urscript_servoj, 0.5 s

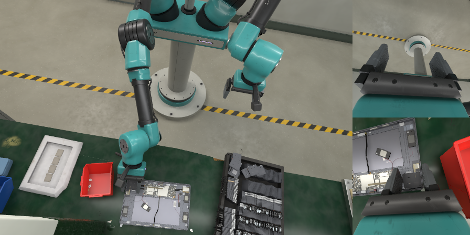R joints -8 82 45 -58 21 -134, 964 -84 27, 66 5 -75, 7 -100 -1, 46. L joints -9 31 101 -25 54 24, 621 249 252, 0 0 -100, 0 -100 0, 94. Camera 1073 35 874, -45 0 -89, -16 98 8
servoj([-0.1408, 1.4372, 0.7931, -1.0111, 0.3631, -2.3345]) # right
rq_move(131) # right
servoj([-0.1487, 0.5414, 1.7655, -0.4347, 0.9359, 0.4268]) # left
rq_move(0) # left

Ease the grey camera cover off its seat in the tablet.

servoj([-0.1397, 1.4340, 0.7544, -0.7557, 0.3413, -2.5181]) # right
rq_move(140) # right
